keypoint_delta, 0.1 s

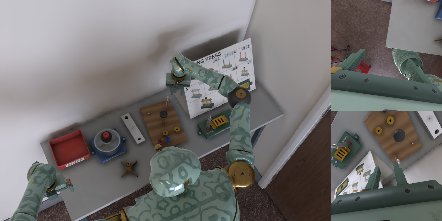R 97 1348 947, 0 100 0, -100 0 4, 34. L -381 1328 436, -1 100 0, 91 0 42, 110. Base. Camera 1559, 3 85 53, 100 -3 0

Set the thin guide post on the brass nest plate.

R470533522497499517501499486 L500500500500500500500500500 B500500500
